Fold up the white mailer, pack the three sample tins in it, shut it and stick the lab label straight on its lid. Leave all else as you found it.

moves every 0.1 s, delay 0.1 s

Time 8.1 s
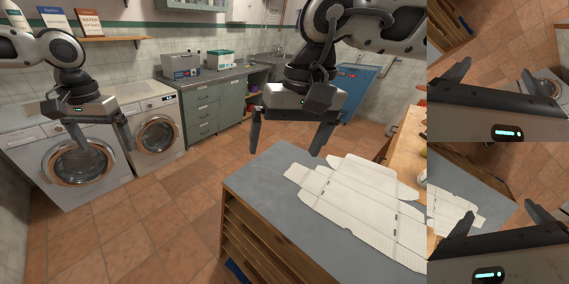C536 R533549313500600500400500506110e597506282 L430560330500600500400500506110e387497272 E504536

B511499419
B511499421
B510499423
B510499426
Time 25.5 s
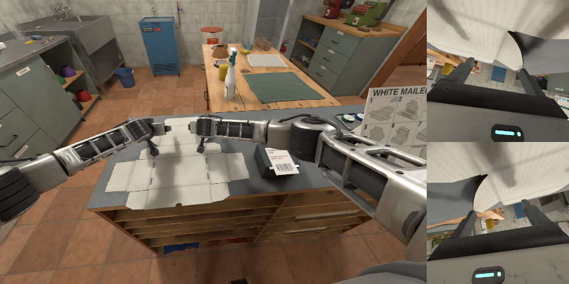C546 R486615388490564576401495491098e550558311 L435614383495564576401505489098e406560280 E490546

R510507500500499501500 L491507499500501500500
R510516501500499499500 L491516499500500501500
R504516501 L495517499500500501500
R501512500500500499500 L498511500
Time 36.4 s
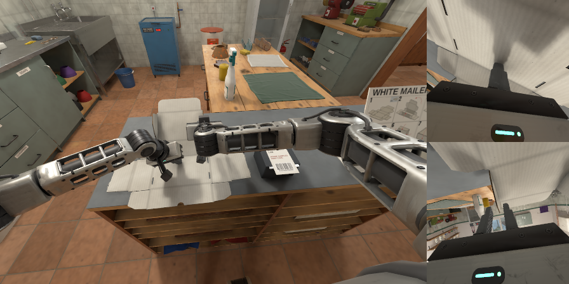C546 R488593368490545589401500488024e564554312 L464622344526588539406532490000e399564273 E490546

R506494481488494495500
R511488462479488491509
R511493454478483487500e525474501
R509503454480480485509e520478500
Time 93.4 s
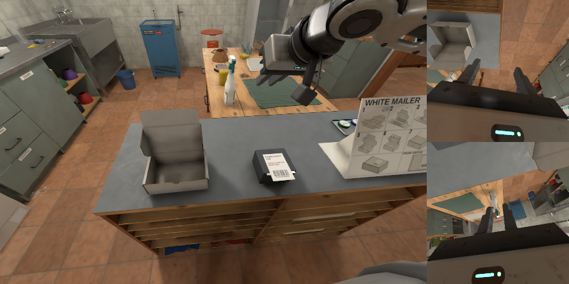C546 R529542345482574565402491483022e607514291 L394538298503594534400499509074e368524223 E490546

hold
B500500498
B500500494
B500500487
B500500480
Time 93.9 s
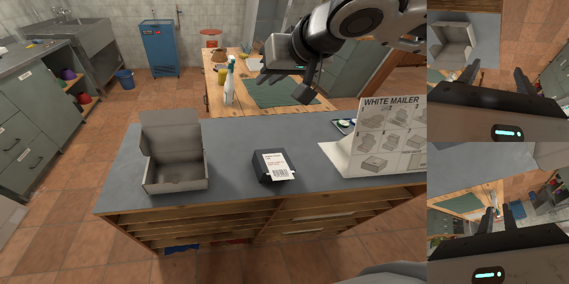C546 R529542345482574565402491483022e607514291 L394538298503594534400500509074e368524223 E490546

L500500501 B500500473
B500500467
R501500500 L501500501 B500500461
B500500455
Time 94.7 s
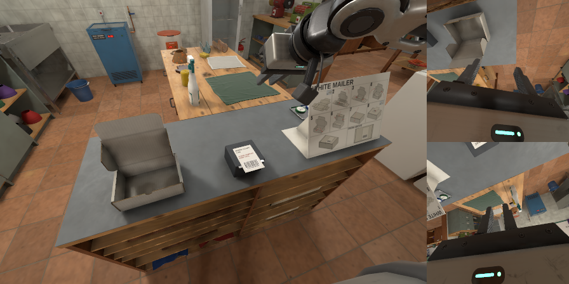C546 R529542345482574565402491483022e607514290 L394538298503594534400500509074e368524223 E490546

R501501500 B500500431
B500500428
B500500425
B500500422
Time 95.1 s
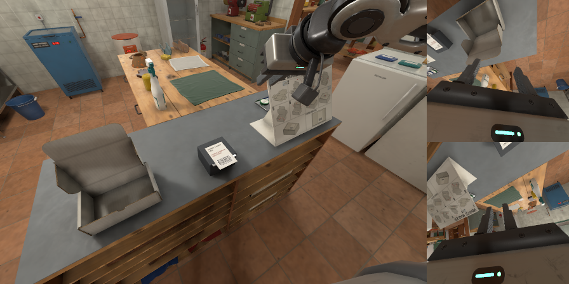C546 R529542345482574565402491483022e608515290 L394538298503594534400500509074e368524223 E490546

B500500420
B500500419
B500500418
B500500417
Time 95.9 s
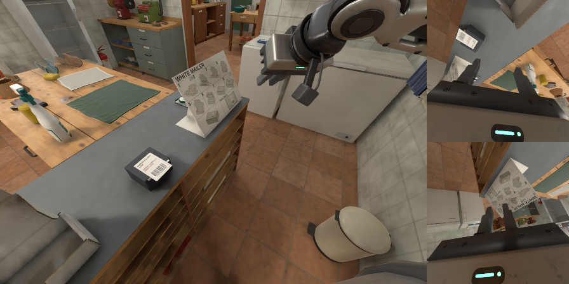C546 R529542345482574565402491483022e608515290 L394538299503594534400500509074e368524223 E490546

B500500423
B500500425
B500500428
B500500432
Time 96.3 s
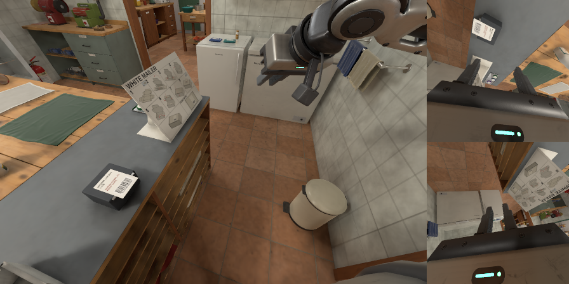C546 R529542345482574565402491483022e609515287 L394538299503594534400500509074e368524227 E490546

B500500436
B500500440
B500500445
L500500499 B500500450
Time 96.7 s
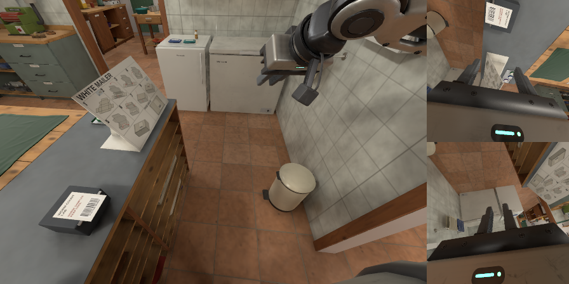C546 R529542345482574565402491483022e608515290 L394538299503594534400500509074e368524223 E490546

B500500455
B500500461
R499500500 L499500500 B500500468
B500500474
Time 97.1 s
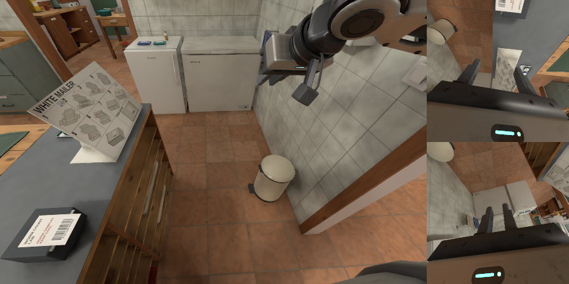C546 R529542345482574565402491483022e607515290 L394538298503594534400499509074e368524223 E490546

L499500499 B500500480
B500500487
R499500500 B500500494
hold
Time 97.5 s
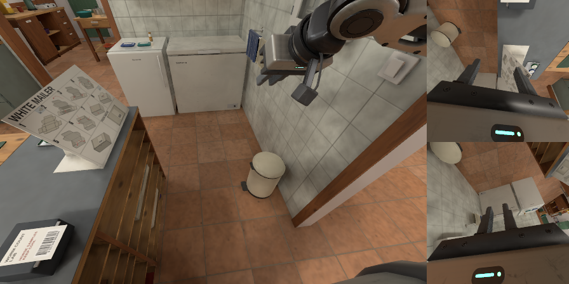C546 R529542345482574565402491483022e607514290 L394538298503594534400499509074e368524223 E490546

L499500500
hold
hold
hold
B502500500
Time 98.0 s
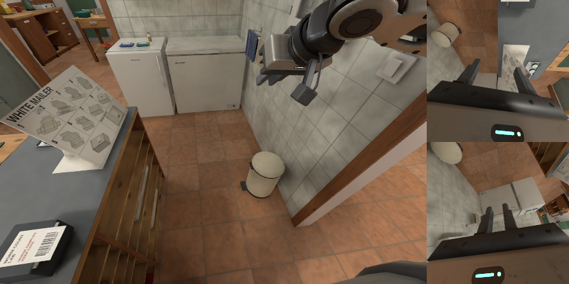C546 R529542345482574565402491483022e607514291 L393538298503594535400499509074e368524223 E490546

B507500500
B513500500
B520500500
B527500500
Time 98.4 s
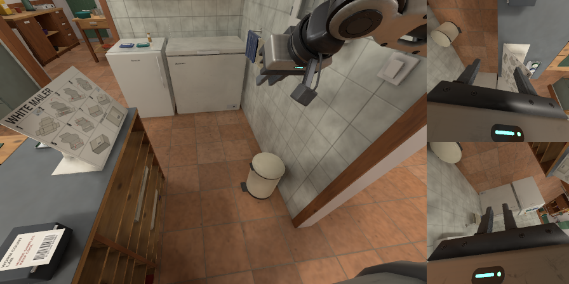C546 R529542345482574565402491483022e607514291 L393538298503594535400499509074e368524223 E490546

B533500500
B538500501
B544500501
B549500500
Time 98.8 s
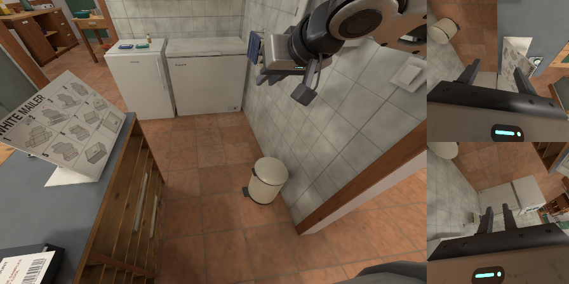C546 R529542345482574565402491483022e607514294 L393538298503594535400499509074e367524225 E490546

B554500500
B558500501
B561500501
B564500500
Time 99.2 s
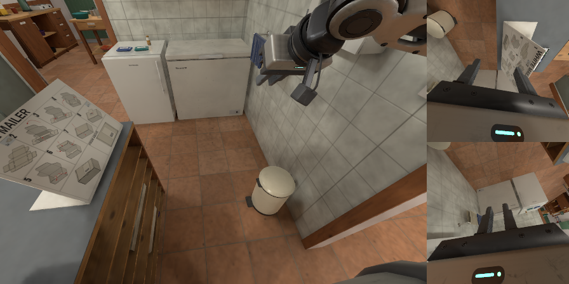C546 R529542345482574565402491483022e607514291 L393538298503594535400499509074e368524223 E490546

B567500500
B569500501
B570500501
B571500501
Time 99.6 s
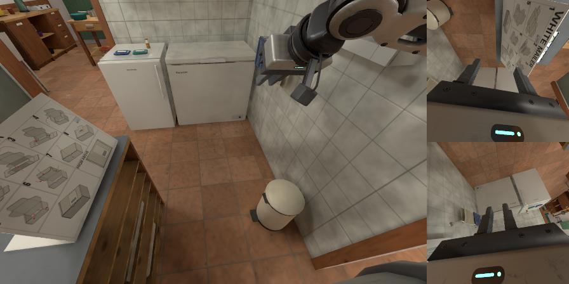C546 R529542345482574565402491483022e607514291 L393538298503594535400499509074e368524223 E490546

B572500501
B571500500
B570500500
B568500501
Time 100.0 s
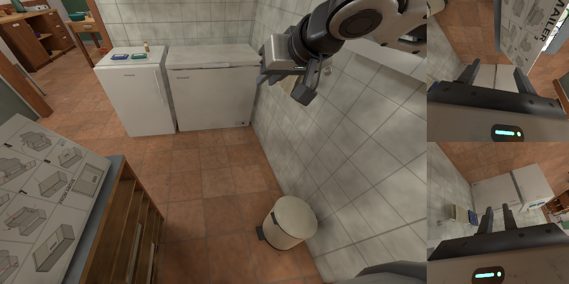C546 R529542345482574565402491483022e607514290 L393538298503594534400500509074e368524223 E490546

B565500501
B562500500
B559500500
B556500501
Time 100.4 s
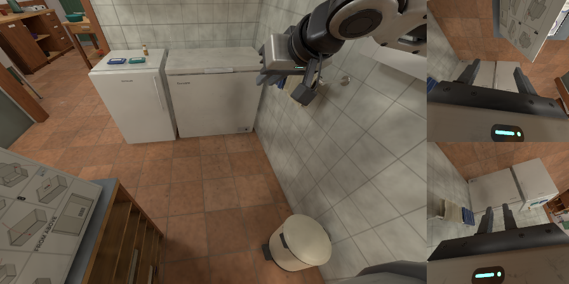C546 R529542345482574565402491483022e607514290 L393538298503594534400500509074e368524223 E490546

B551500501
B546500500
B541500500
B535500500
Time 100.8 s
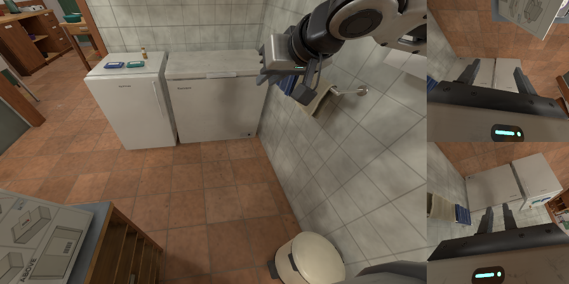C546 R529542345482574565402491483022e607514290 L393538298503594534400500509074e368524223 E490546

B529500501
B522500501
B516500500
B510500500
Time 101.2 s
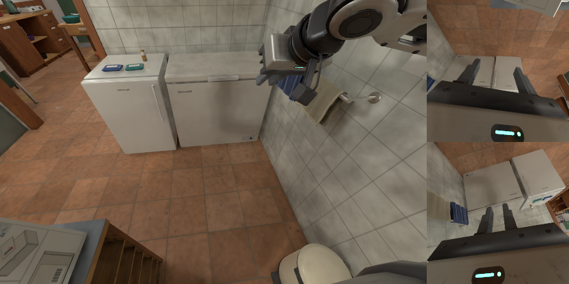C546 R529542345482574565402491483022e607514290 L393538298503594534400500509074e368524222 E490546

hold
hold
hold
hold
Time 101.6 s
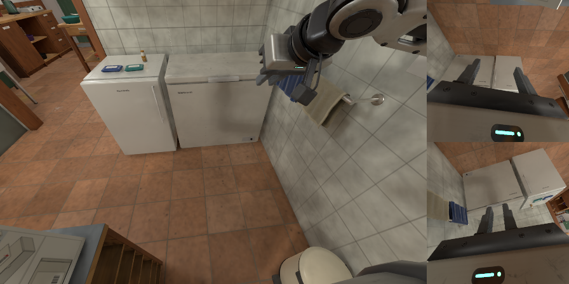C546 R529542345482574565402491483022e607514291 L393538298503594534400500509074e368524223 E490546

hold
hold
L498501499
L493505498499500498500
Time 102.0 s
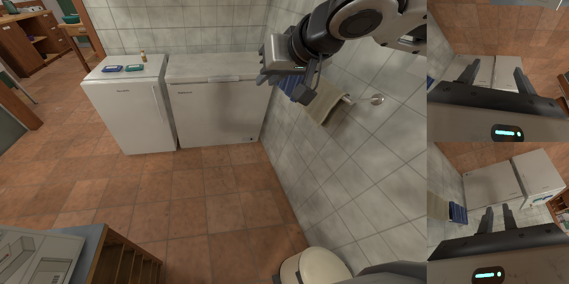C546 R529542345482574565402491483022e607514291 L393538298503594535400499509074e368524222 E490546

L487509496497500496500
L481513494497499495500
L475517491497499494500
L468519487496499494500
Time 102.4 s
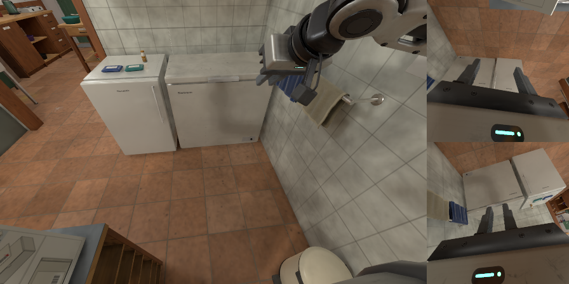C546 R529542345482574565402491483022e607514291 L388541296507595532400505508074e368525218 E490546

L463520483496498495500
Re499500500 L459519478496497495500e505494473
L455517473497496497500e507488472
L450515467497496499500e509482471
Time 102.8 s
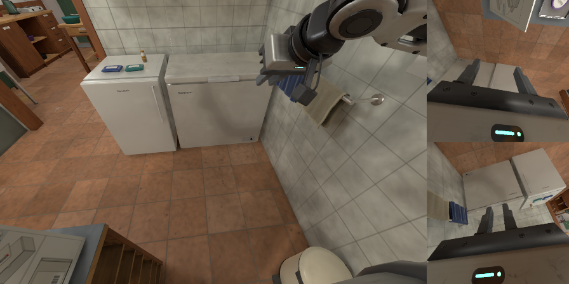C546 R529542345482574565402491483022e607514291 L373550289515595527401514505074e369525208 E490546

L451509465498496501500e510480474
L455503466498497503500e510479479
L458498467498497505500e510477484
L462494469498498507500e511476486
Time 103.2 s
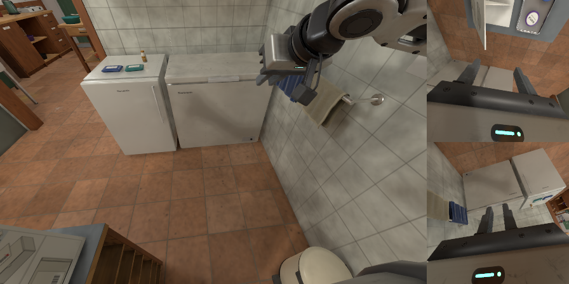C546 R529542345482574565402491483022e607515291 L349554273512596524401513499074e375514195 E490546

L467491473498499507500e510478490
L474490478498499506500e508480495
L480491483499499505500e507484496
L487492489499500504500e505489498
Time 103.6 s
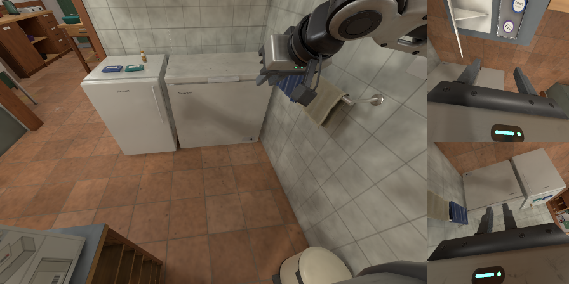C546 R529542345482574565402491483022e607515291 L337551262503598522400504497074e377507193 E490546

L494496495
L498499499
hold
hold
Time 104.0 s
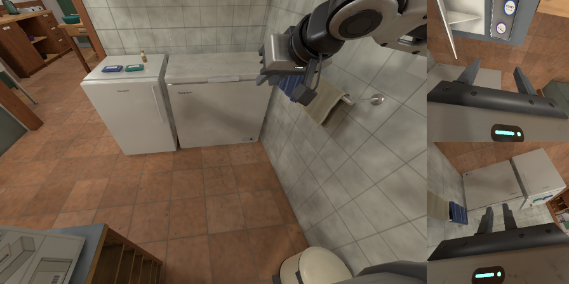C546 R529542345482574565402491483022e607514291 L333548259500598521400500497074e379504193 E490546

hold
hold
L500515492500505501500
L500530484500510501500
L499540478500514500500
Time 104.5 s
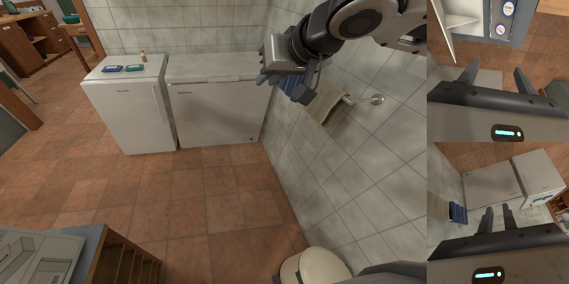C546 R529542345482574565402491483022e607514291 L333555256500598521400500504074e380505190 E490546

L499546474500516500500
L499552471500518500500
L499556469500520500500
L499559468500520500500
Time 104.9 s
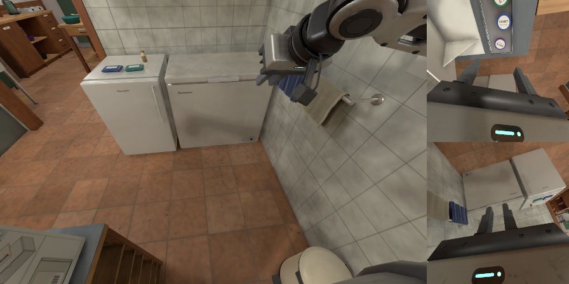C546 R529542345482574565402491483022e607514291 L333577244506598520405500531074e381510185 E490546

L499559467499520500500
L498557468499520500500
L499555469500520500500
L499551472500518501500
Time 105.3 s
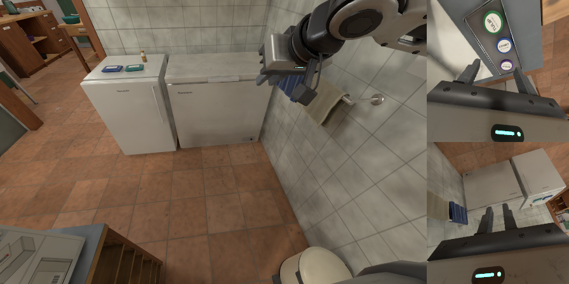C546 R529542345482574565402491483022e607515291 L332600231512598518416500555074e380515184 E490546

L499544475499516501500
L499535480499513501500
L499526485500509500500
L500514491500505500500
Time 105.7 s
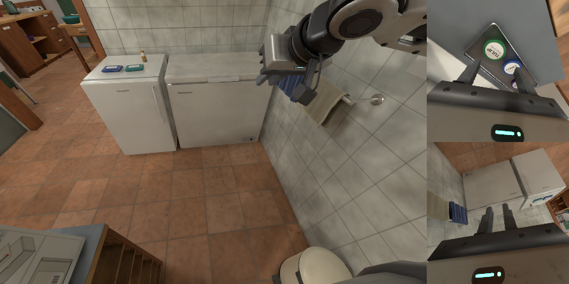C546 R529542345482574565402491483022e607515291 L332618221515598515431500572074e377522187 E490546

L500504497
hold
L500500500
L500502499500500500496
L502511497500501500500
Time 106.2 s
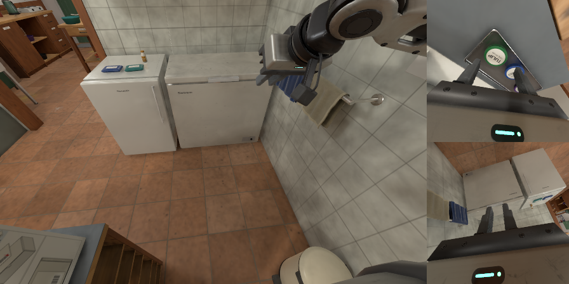C546 R529542345482574565402491483022e607514291 L332620220515598514433500574074e377524188 E490546

L503520495500502500496
L501523496
L500521498
L500512500
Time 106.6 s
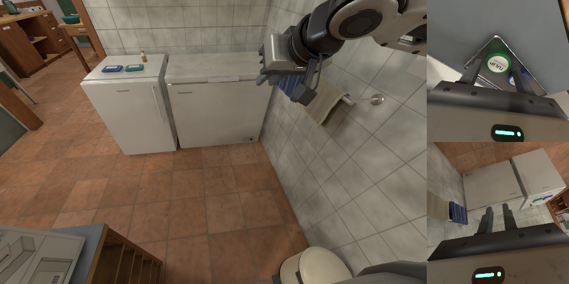C546 R529542345482574565402491483022e607514291 L333627218515598514434500575069e375527191 E490546

hold
hold
L500500499500500500489
hold
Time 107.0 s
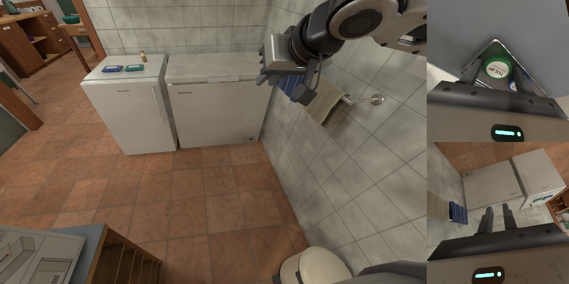C546 R529542345482574565402491483022e607514291 L333630218515598514434500575069e375528192 E490546

L500500500
L500500500500500500497
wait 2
L500500500500500500490
hold
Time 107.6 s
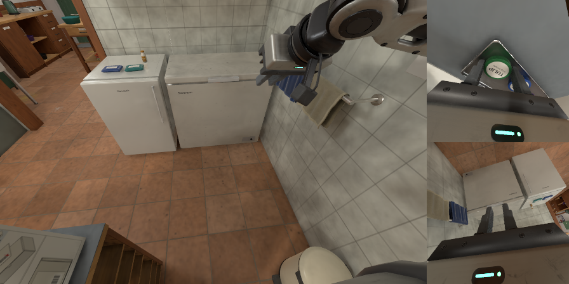C546 R529542345482574565402491483022e607514291 L333631218515598514434499575057e375528192 E490546

L500498501
L500490503
L499483508
L496485523500503500500
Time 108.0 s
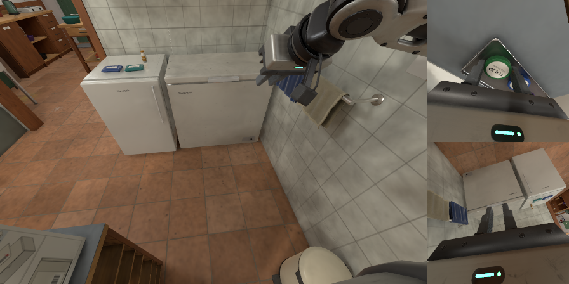C546 R529542345482574565402491483022e607514291 L333629219515598514434499575056e375527191 E490546

L494492537500506500500
L493499541500511500500
L494501534500515500500
L497501520500511500500
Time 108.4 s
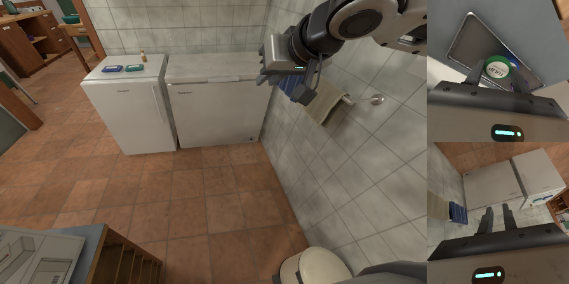C546 R529542345482574565402491483022e607514291 L330625232516598512442500581056e372528198 E490546

hold
hold
hold
hold
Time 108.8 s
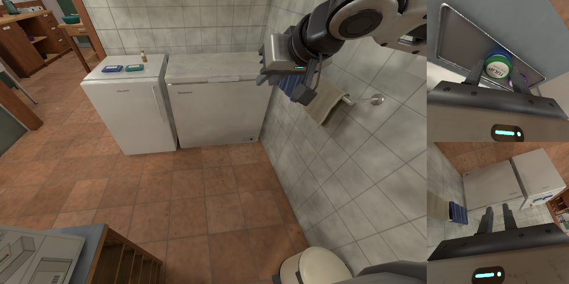C546 R529542345482574565402491483022e607514291 L330625237518598511450500586056e371529203 E490546

hold
L500502500
L500504500
L500505500
L499505500500500500512
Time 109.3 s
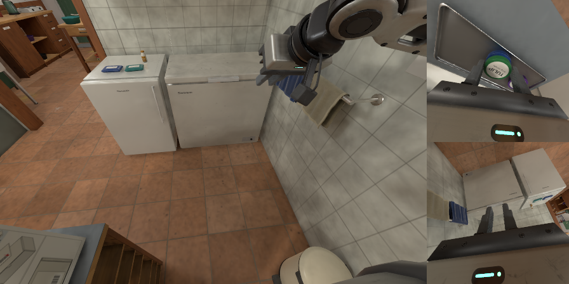C546 R529542345482574565402491483022e607514291 L330626237518598511450500586056e370529204 E490546

hold
L500501500
hold
L501501500
L500507500
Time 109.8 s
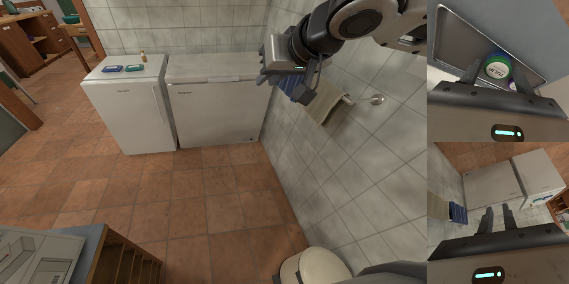C546 R529542345482574565402491483022e607514291 L329627237518598511450500586068e370530204 E490546

L500512500500500500489
L499509500
L500503500
hold
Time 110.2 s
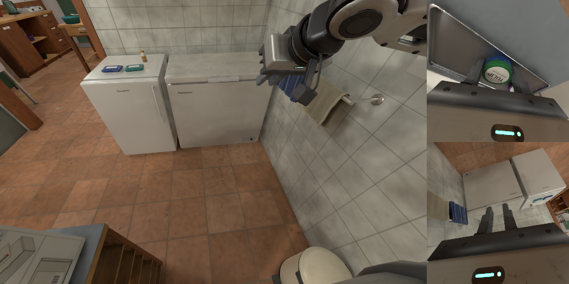C546 R529542345482574565402491483022e607514291 L329631237518598511450500586058e369530207 E490546

L500500500500500500490
hold
L500499500
L500492501
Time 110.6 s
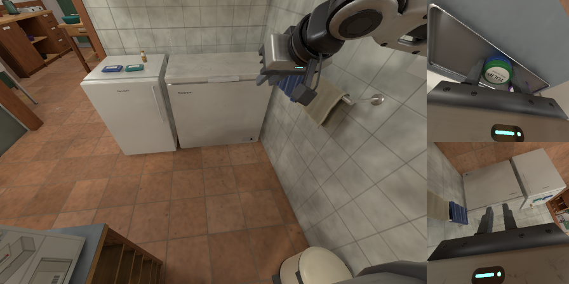C546 R529542345482574565402491483022e607514291 L329631237518598511450500586057e369530207 E490546

L501485504
L503485516500499500500
L504489529500497500500
L506494538500490500500
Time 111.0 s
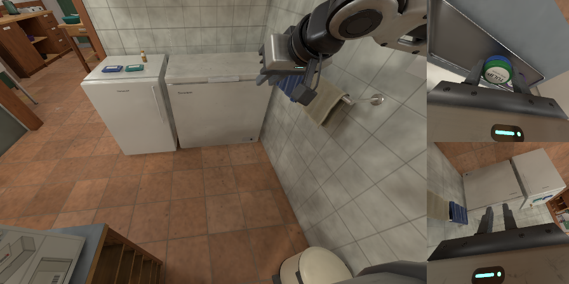C546 R529542345482574565402491483022e607514291 L330625242517598511449499586057e370529205 E490546

L506499539500481500500
L505501533500476500500
L504501527501477500500
L502500516501485500500
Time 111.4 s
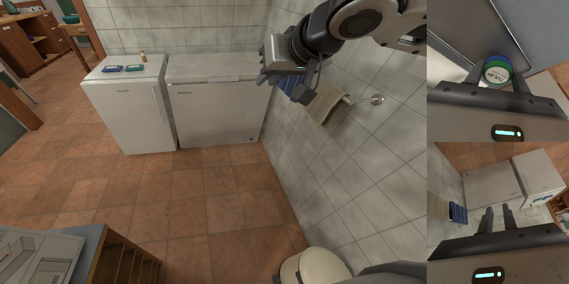C546 R529542345482574565402491483022e607514291 L332625257513598515426500568057e369530209 E490546

hold
hold
hold
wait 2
L500499499
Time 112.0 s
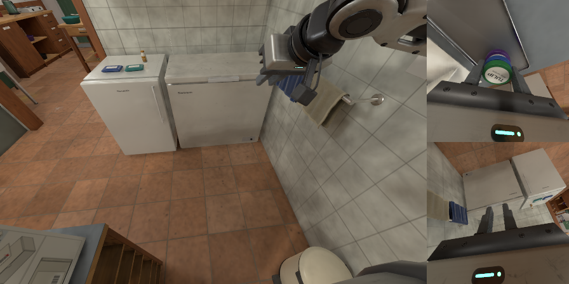C546 R529542345482574565402491483022e607514291 L333625260512598517421499561057e369530210 E490546

hold
hold
hold
L500502500
L500504500
